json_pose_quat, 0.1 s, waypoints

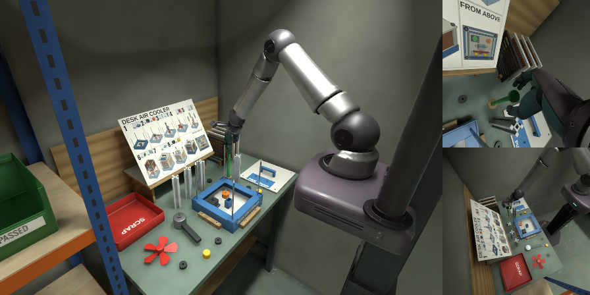R 617 -197 182, 0 0 -100, 70 -71 0, 47, tips 15 16 124, 24 78 125, 6 78 125, -10 40 66, -22 39 60. Base. Camera -15 675 735, 55 -70 -46, -78 -62 1
{"arm": {"position": [0.617, -0.197, 0.182], "rotation": [0.001, -0.926, -0.379, 0.000], "gripper": 0.047, "thumb": [0.015, 0.016, 0.124], "index": [0.024, 0.078, 0.125], "middle": [0.006, 0.078, 0.125], "ring": [-0.010, 0.040, 0.066], "little": [-0.022, 0.039, 0.060]}, "base": [0.000, 0.000, 0.000]}

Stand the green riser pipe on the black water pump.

{"arm": {"rotation": [0.000, -0.924, -0.383, 0.000], "gripper": 0.041, "thumb": [0.015, 0.021, 0.124], "index": [0.024, 0.073, 0.125], "middle": [0.006, 0.073, 0.125], "ring": [-0.010, 0.040, 0.067], "little": [-0.021, 0.039, 0.060]}, "base": [-0.001, 0.000, 0.000]}
